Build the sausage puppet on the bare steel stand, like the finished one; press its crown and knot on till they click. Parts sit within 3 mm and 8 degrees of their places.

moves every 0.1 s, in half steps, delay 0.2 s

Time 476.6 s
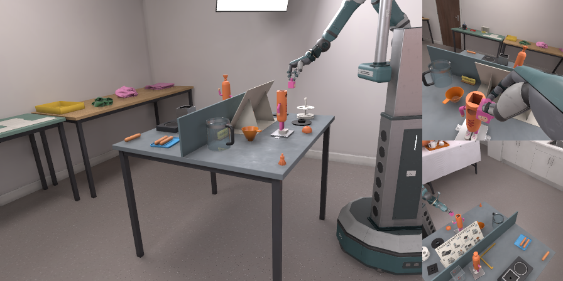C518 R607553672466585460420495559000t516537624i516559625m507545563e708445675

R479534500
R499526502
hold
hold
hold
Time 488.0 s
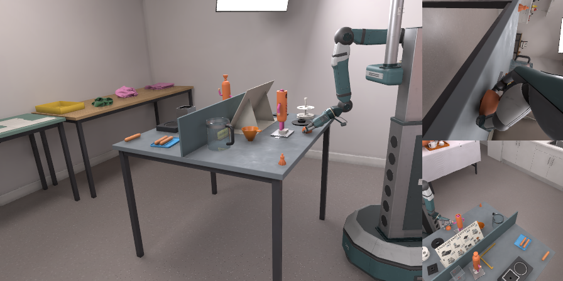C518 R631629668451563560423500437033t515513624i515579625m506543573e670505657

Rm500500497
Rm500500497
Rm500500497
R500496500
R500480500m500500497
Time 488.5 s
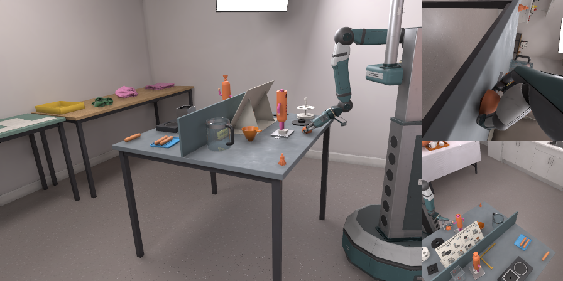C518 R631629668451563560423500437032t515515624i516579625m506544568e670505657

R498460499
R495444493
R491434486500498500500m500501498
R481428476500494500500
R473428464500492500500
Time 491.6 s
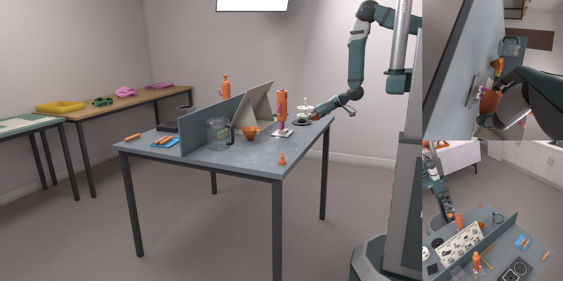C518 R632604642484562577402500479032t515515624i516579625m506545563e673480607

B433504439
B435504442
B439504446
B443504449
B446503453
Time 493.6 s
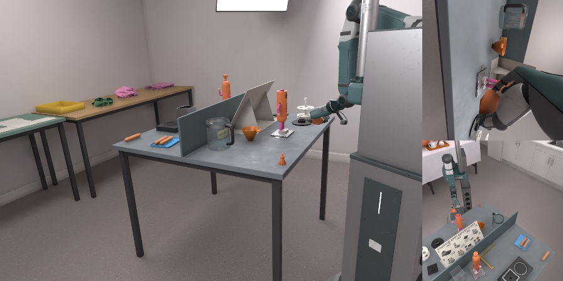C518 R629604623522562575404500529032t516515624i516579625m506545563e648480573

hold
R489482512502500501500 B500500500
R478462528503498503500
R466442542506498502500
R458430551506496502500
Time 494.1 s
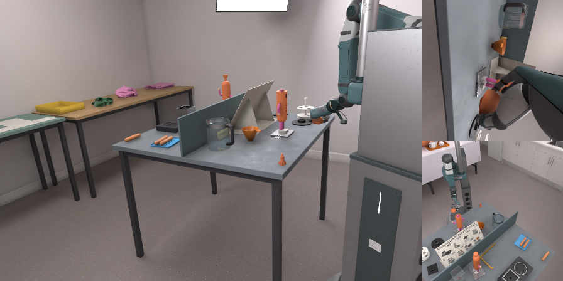C518 R628603625522562575404499529032t516515624i516579625m506545563e648479573

R454424556507496504500
R454422556507498504500
R454422556507498504500
R454422556507498504500
R454424556507498504500
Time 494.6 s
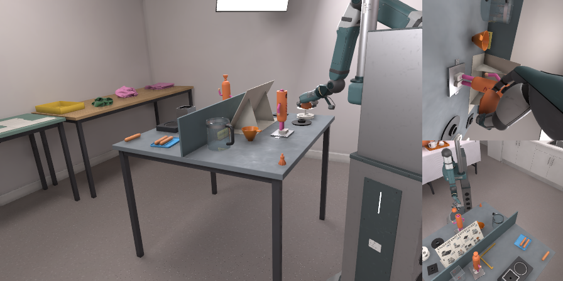C518 R617584639519558579404495526032t516515624i516579625m506545563e650468566

R454422556506498505500
R453424554506498505500
R451426556506498502500
R447448560493498496500
R447476560481498489500
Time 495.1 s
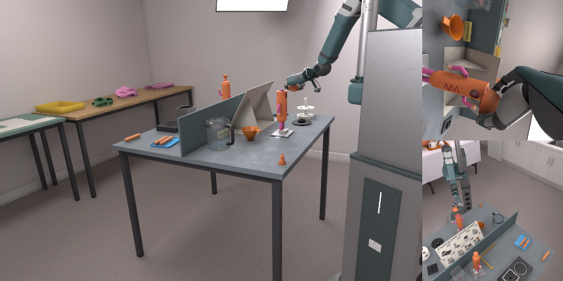C518 R604563655515554583403490524032t516515624i516579625m506545563e651462562

R463508542481498489500
R480526520487498494500
R492520506494500498500
R498508499
hold
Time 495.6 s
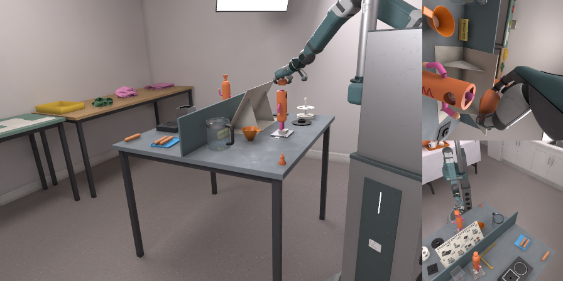C518 R594559667518562576403499523032t516515624i516579625m506545563e648467564

hold
R498510499501498498500
R498520499
R498520499501498498500
R500516500
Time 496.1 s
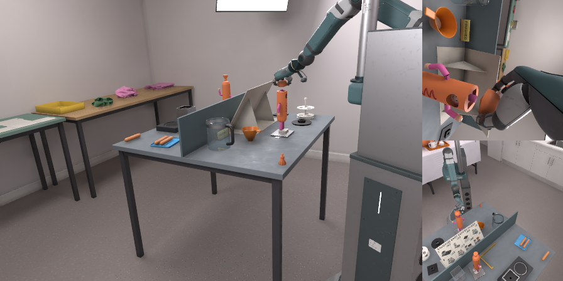C518 R593561667518562576403500523032t516515624i516579625m506545563e647468565

R500512500
R500514500
R500516500
R501514498
R501506498
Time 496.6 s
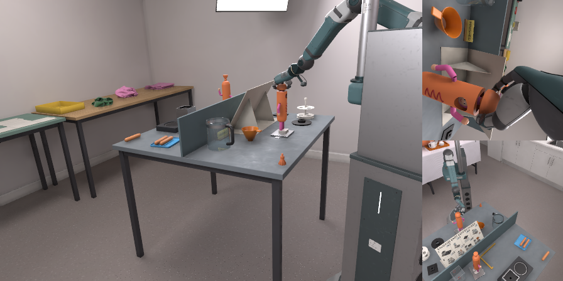C518 R593566667518562577402501522032t516515624i516579625m506545563e646471567

hold
Rt501527494
hold
Rt501520496i502479496
Rt500507499i500493499
Rt500499500i500501500
Rt501497500i500503500
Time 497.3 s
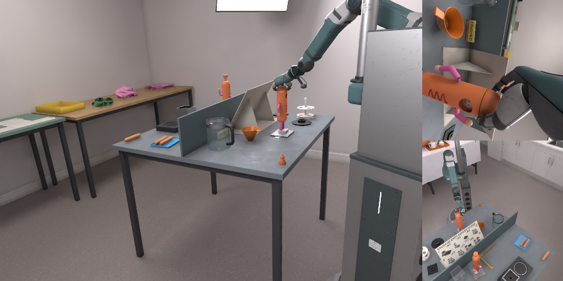C518 R593568667518562577402500522033t515514624i516579625m506545563e646472567

R500500500t501495500i501505500
Rt500493500i500506500m500499505
Rt500496500i500503500m500498507
Rm500498507
Rt499501500i499499500m500500506
Rt499501500m500501505
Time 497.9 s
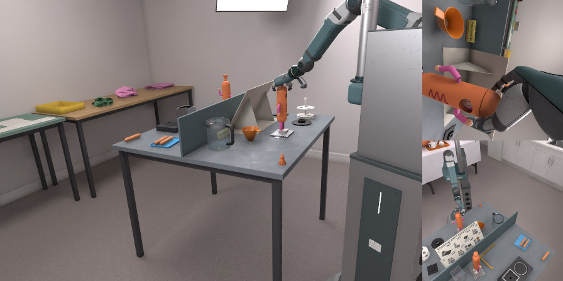C518 R593568667518562577402501522042t516507624i516586625m506543567e646472567

hold
hold
R499484492
R498468485500498500500
R496462480
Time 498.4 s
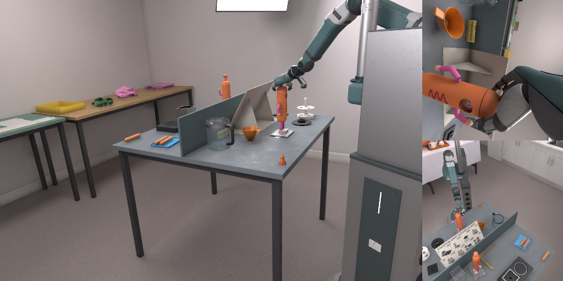C518 R593568667518562577402501522041t515508624i515585625m506543574e646472567

R496466483
R498482490
R500494497500500500500
hold
hold
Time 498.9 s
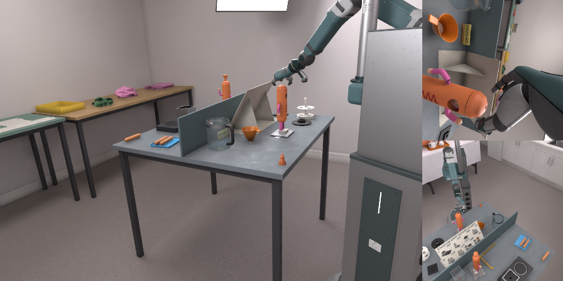C518 R592560663516562577402500521041t515508624i515585625m506544574e647466563

R512492508505502504500t500512500i500488500
R522484517509506508500
R525482514499506504500t500511500i500488500
R523484507490506499500t500509500i500489500
R516488503491504498500t500508500i500495500
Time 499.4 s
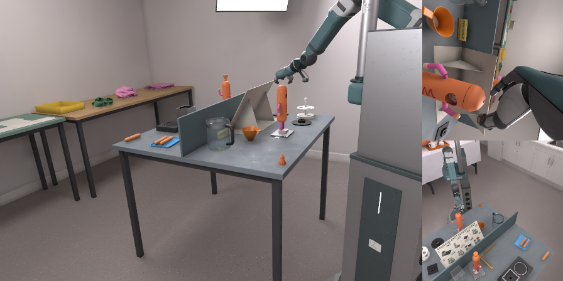C518 R595558666517560578403497523026t515518624i515575625m506543574e648466563

Rt500507500i500495500
Rt501509498i502487497m500500499
Rt500502500i500497500m500500501
R501502498t501512497i502488496m500500499
R501510498t500498501i499505501m500500501
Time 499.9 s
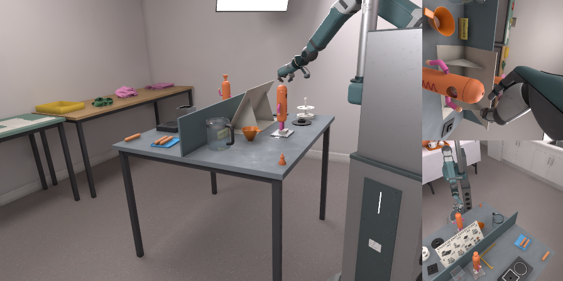C518 R598556666519564575403499526008t515530624i516561624m506543574e650464563

R503518500
R503520500
R501520498
R500518497
R500524497
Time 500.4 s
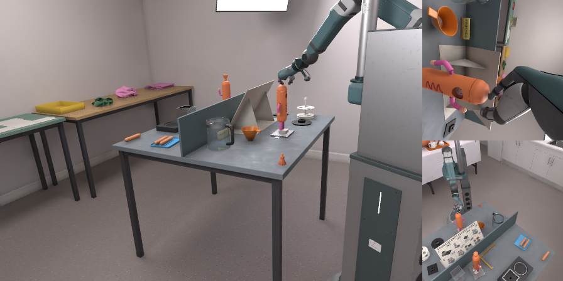C518 R598559666519563575403499526010t515529624i515565625m506544575e650465564

R501530498
R501538498
R503542497
R503546497
R504548498i501497500
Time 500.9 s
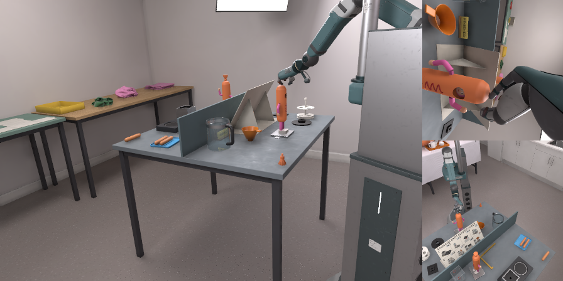C518 R598560666518561577403496526012t515528624i515567625m506544575e649467565

hold
R504546498i502495500
Ri502494500
Ri502493500
Ri502492499
R506544500t500496500i502496499
R504530501
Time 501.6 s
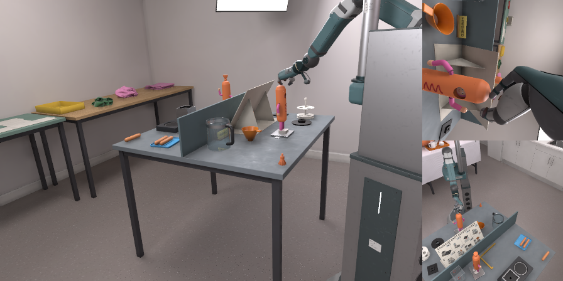C518 R598560666517561578404494526013t515528624i514569626m506543575e649467565

R504514501
R503496503i502497499
R504478498493500496500i502499499
R513468482492508509500
R527472463490516523500i499503501
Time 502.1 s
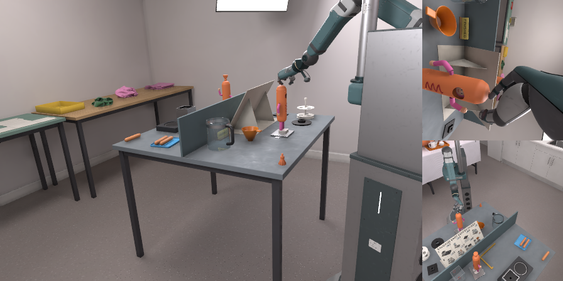C518 R598559666519563575403498526015t515524624i516566625m506543575e649466564

R540500445487522534500i499503501
R547530434484528542500
R547546434482530548500i499501500
R544552440482530548500
R539564452483528546500
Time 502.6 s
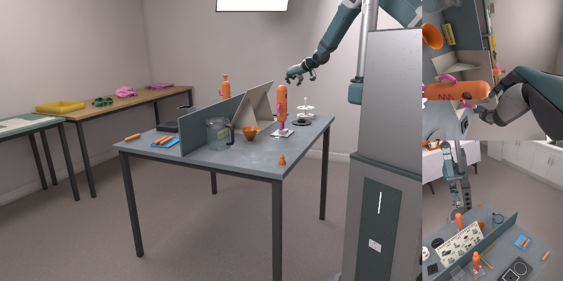C518 R607560652511576564415474545017t515524624i516569625m506543575e654457558

R533578465483528546500
R526590480483528546500
R520596489483526546500
R517598493485524545500
R512594495487522542500
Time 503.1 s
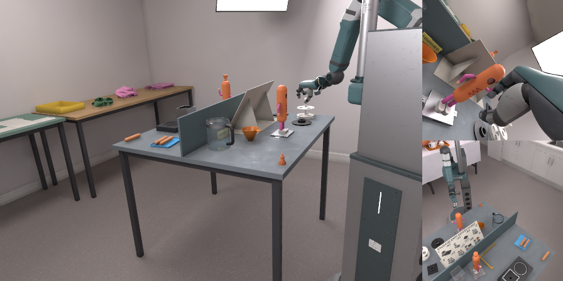C518 R615581641489586550448452571017t515524624i515569625m506543575e654464565

R511574496491518535500
R510550498493512523500
R504524498498506511500
R501508498
R500500500500500500500
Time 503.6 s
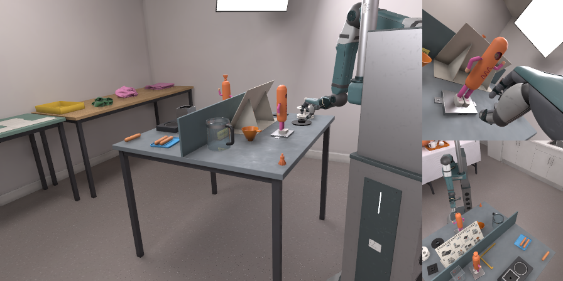C518 R617600640470584545476448582017t515524624i515569625m506543575e651484577

hold
B500500501
B503500507
B507500519
B512500533
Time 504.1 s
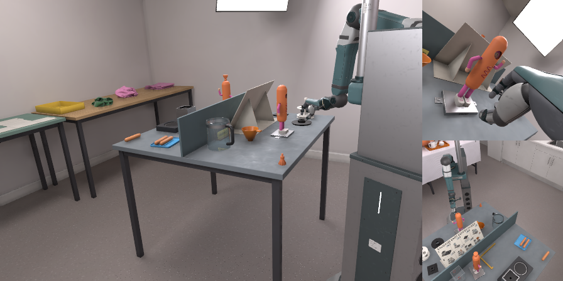C518 R616600640469584545477448582017t515524624i515569625m506543575e651485577

R498500499 B516501546
B520501556
B523501564
B525502569
R500500500 B526502572
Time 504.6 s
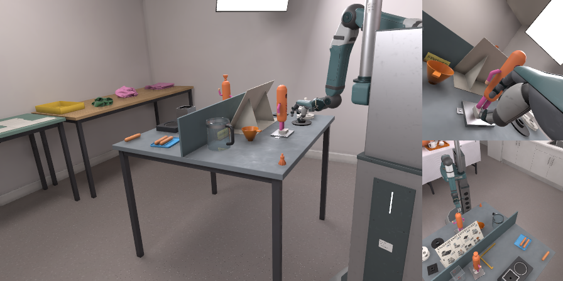C518 R601600634462584539463448577017t515524624i515569625m506543575e646485577

B527502571
B526502569
B523501564
B520501555
B517501547
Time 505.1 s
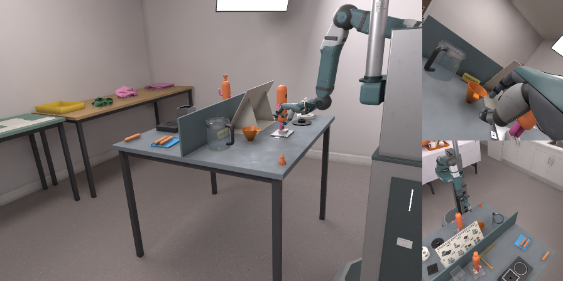C518 R578600618453584527444448564017t515524624i515569625m506543575e637485576

B513501537
R502500501 B508500523
B502500509
R503500500 B491500501
R501500498 B477500500
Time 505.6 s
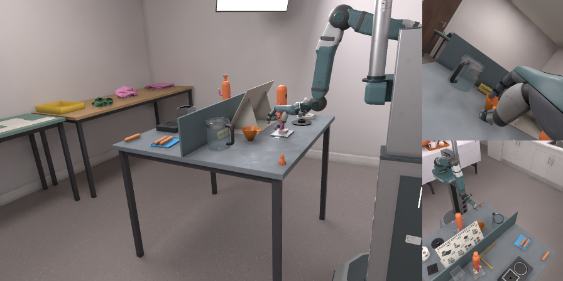C518 R569600609450584521436448556017t515524624i515569625m506543575e632486574

B462500501
B451500502
B446500502
B446500502
B451500501
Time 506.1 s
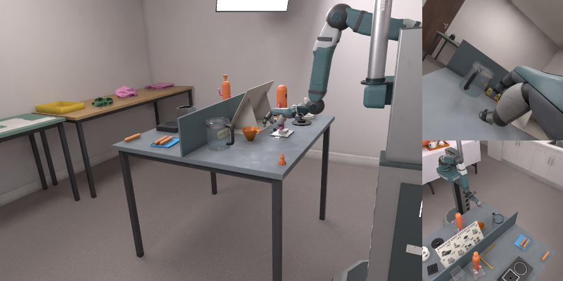C518 R560601593450584521436448556017t515524624i515569625m506543575e624486561

B461500501
B475500500
hold
hold
hold
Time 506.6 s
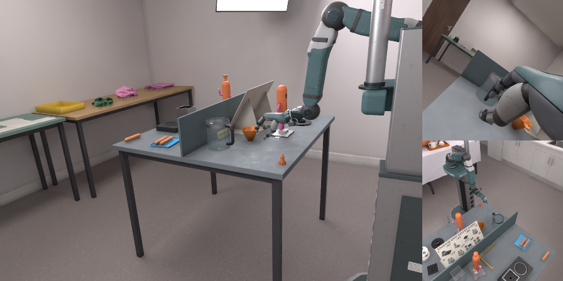C518 R549601574450584521436448556017t515524624i515569625m506543575e613486540

hold
hold
hold
hold
hold
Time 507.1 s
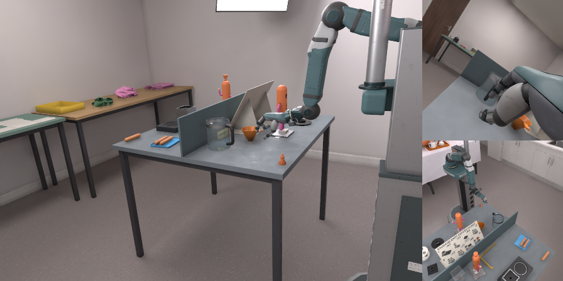C518 R550601574450584521436448556017t515524624i515569625m506543575e613486540

hold
R511504496491506508500
R524512491481512518500
R536518486472516526500
R544524483464520532500
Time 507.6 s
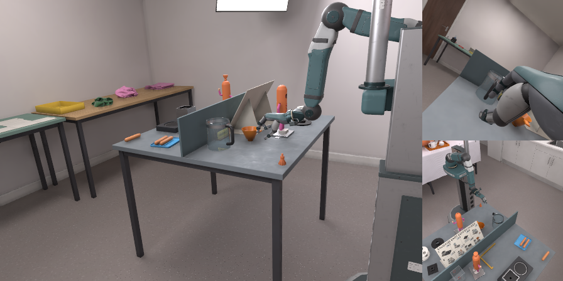C518 R551601574447583518440448560017t515524624i515569625m506543575e613486541

R547526483463520537500
R547528483461520538500
R547528483460520540500
R548528481460518540500
R548528478460516540500
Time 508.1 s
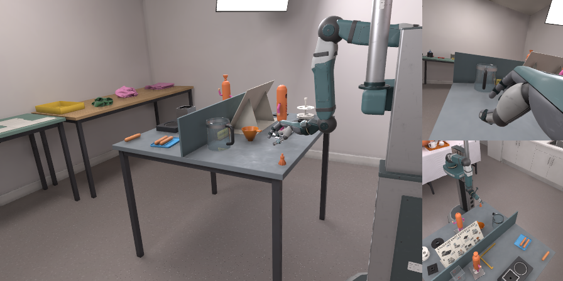C518 R562607569424565504469459586017t515524624i515569625m506543575e611497545

R547530480460516540500
R546530481461514538500
R544528480463512537500
R534522485471510530500
R524514491479506521500
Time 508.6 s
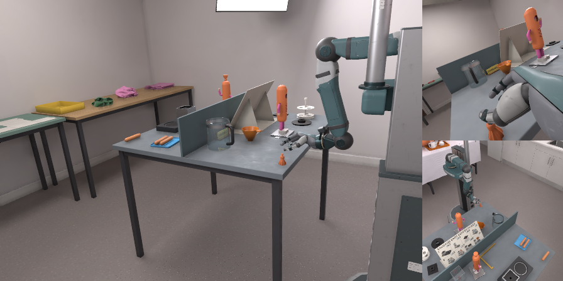C518 R575614563406534498493487599017t515524624i515569625m506543575e611515548

R512506495
R504502498497500503500
hold
R500500500500500500500
R498502499
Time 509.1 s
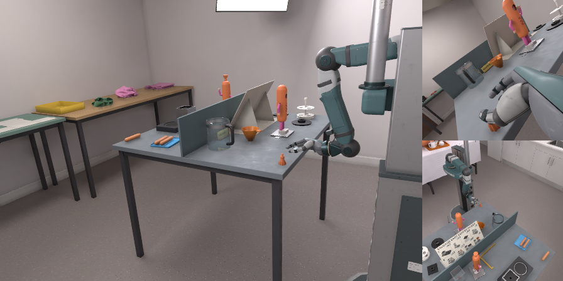C518 R579616561402521498498500600017t515524624i515569625m506543575e611523548

R489514498500498500500
R480526499500496500500
R477528499
R479526500500496500500
R482524500
R484520500
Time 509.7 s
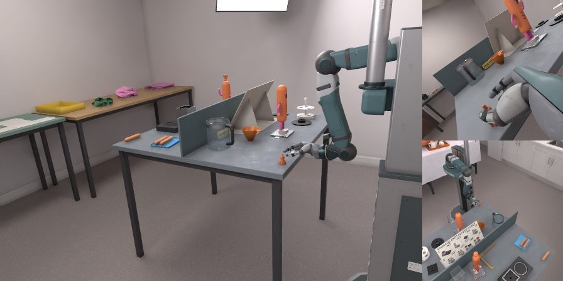C518 R575621561402520496496500600017t515524624i515569625m506543575e611527546

R490512499501498498500
hold
hold
hold
Rt500505500i500495500
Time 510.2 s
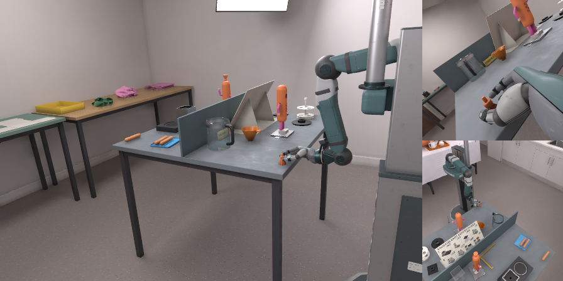C518 R572625560402521494494499600017t515524624i515569625m506543575e610531545

hold
Rt500505500i500494500
Rt500505500i501494500
Rt500504500i501494500
Rt500504500i501494500
Rt500501499i500498499
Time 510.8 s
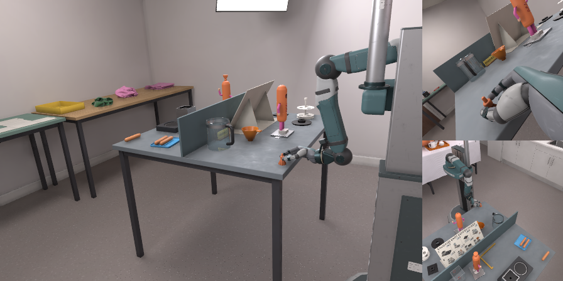C518 R572625560402521494494500600008t515530624i515563626m506543575e610531545

Rt501512496i502488495m500500498
Rt502524491i504477490m500500497
Rt504532486i506471485m500500497
Rm500500497
Rm500500497
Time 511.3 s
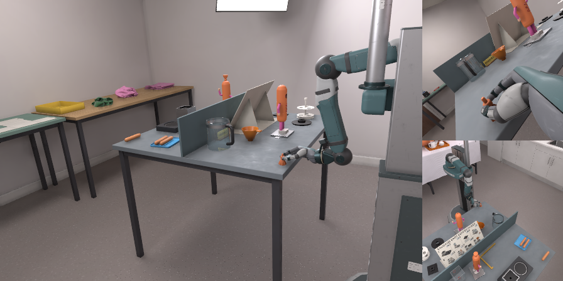C518 R572625560402521494494500600004t515532624i516558625m506544573e610531545

Rt504530487m500500497
Rm500500497
hold
R500486500m500500497
R500464500
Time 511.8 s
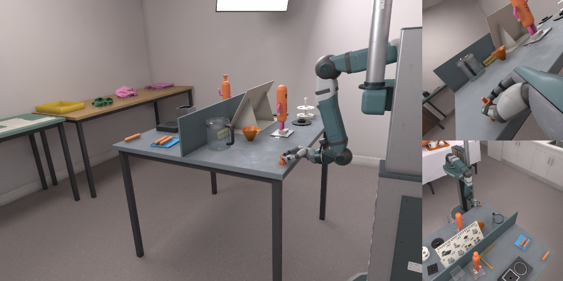C518 R572625560402521494494500600003t515533624i516558625m507544569e610531545

R503448508507502495500m500500497
R506438527519502490500
R509438545533504481500m500501497
R511444560545506473500
R513448567552506468500
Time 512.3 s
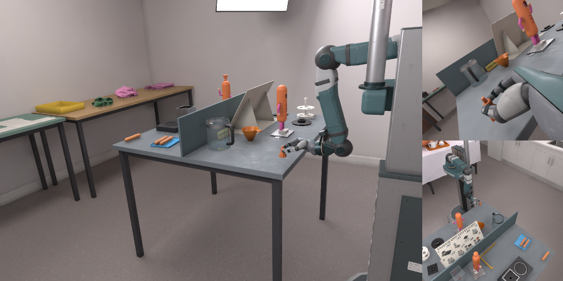C518 R572615563403525497495493600003t515533624i516558625m507544565e610520547

R513450570553506464500
R513452570551506463500
R513452570550506464500
R512452571551506463500
R512452571550506461500
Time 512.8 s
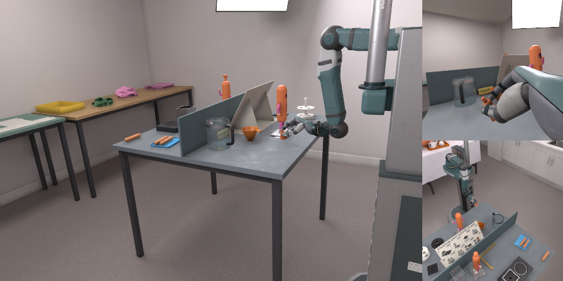C518 R576601582416550520491451586003t515533624i516558625m507545563e618503555

R513452570547508459500
R513452570547508459500
R512454569548508457500
R512456569547508456500
R512456569544508456500
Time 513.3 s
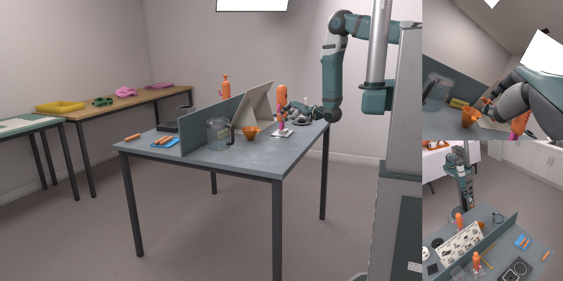C518 R580589603440561551470424557003t515533624i516558625m507545563e626490558

R513456570544508456500
R512456571545508454500
R512458571544510453500
R512460569541510453500
R513458570541510453500
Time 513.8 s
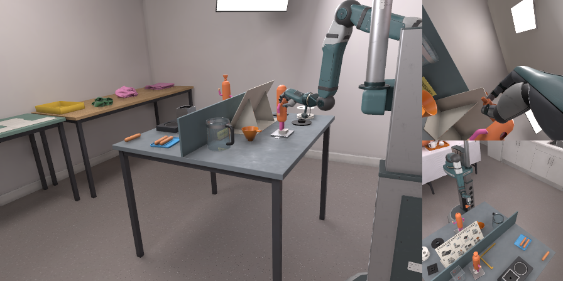C518 R584576623469552580440424526003t515533624i516558625m507545563e632483560

R513458570542512452500
R512460571542512452500
R513462573539514452500
R513462573539514452500
R515462571539514452500
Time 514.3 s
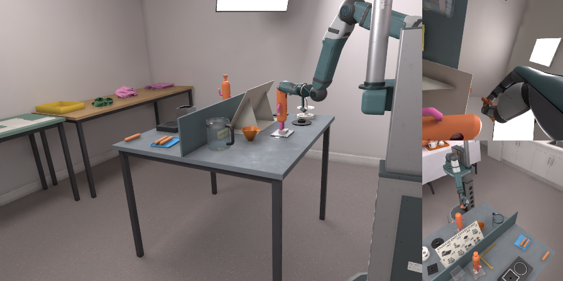C518 R588564644496523597413452508003t515533624i516558625m507545563e637481562

R515462571536516452500
R513468562531514458500
R510474546525512469500
R505484528514506481500
R502494510
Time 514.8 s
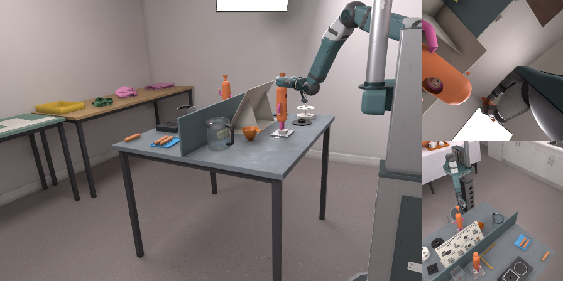C518 R592552663512486598401491511003t515533624i516558625m507545563e640484566

R502498501501500498500
hold
hold
R500516500
R500530500
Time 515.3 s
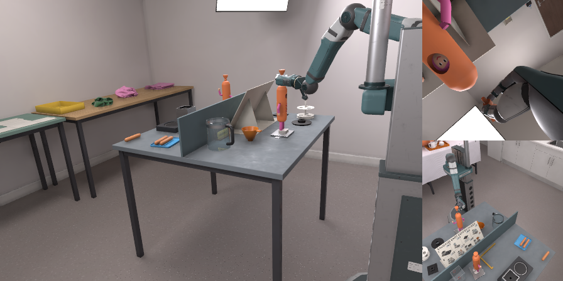C518 R593550667513478597401499513003t515533624i516558625m507545563e640486567

R500532500
R500528500498500499500
R500520500
R501514498
R500510500
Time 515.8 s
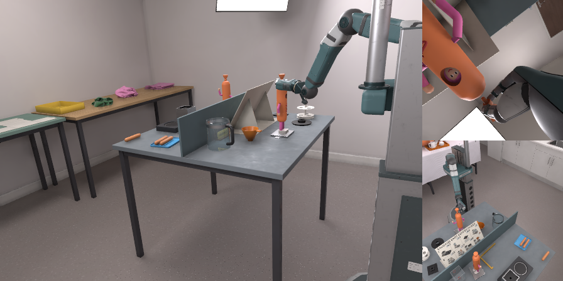C518 R593556667513479597401499513003t515533624i516558625m507545563e639491568

R500508500
R501510498
R501510498
R500506500
R500502500
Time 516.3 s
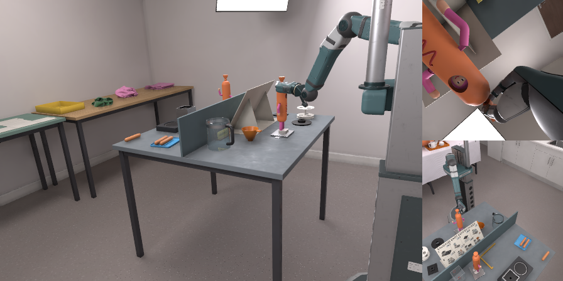C518 R593560667513479597401499514003t515533624i516558625m507545563e639493569

hold
hold
Rt503523491i504478491
Rt501508498i501492498
Rt500499500i500501500
Rt500497500i499503500
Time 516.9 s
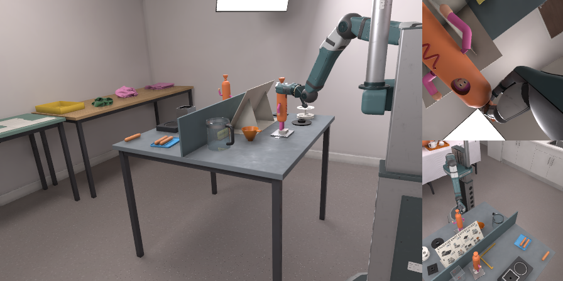C518 R593561667513479597401499514004t515533624i516559625m507545563e639494569

Rt500495500i500504500
Rt500494500i500506500m500499505
Rt500496500m500499504
Rm500499507
hold
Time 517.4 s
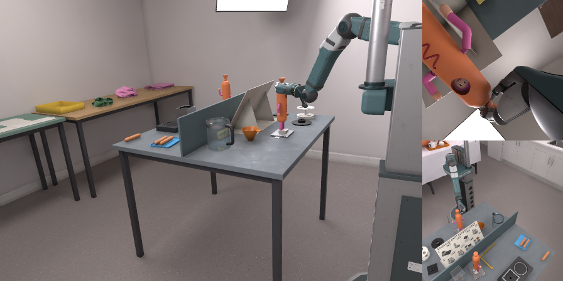C518 R593561667513479597401499514013t515527624i516565625m507544565e639494569

Rm499501504
Rm499500502
Rm500500502
Rm500500502
R500500497m500500502
R497504482500498500500m500500502
R496506468
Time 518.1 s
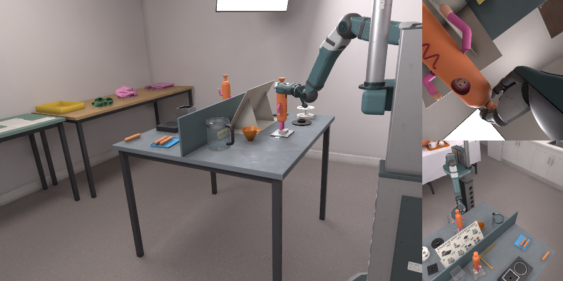C518 R593561667513479597401499514014t515526624i516567625m506544572e639494569

R496506462500496500500
R496506465
R499506480502498501500
R500502494
hold
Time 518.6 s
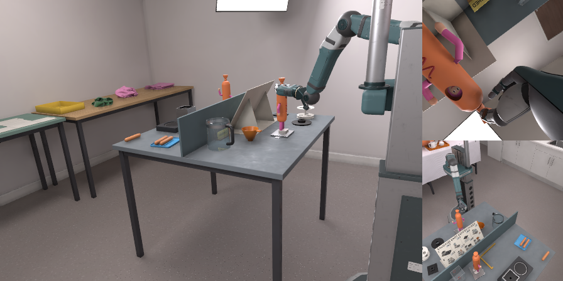C518 R592562659511479597401499511014t515526624i516567625m506544574e637492567

hold
R507480495492500501500
R513458488479500503500t501508499i501491498m500500499
R521434482469500505500t500502500i499498500m500500501
R528418477461502505500t501512497i501488497m500500499
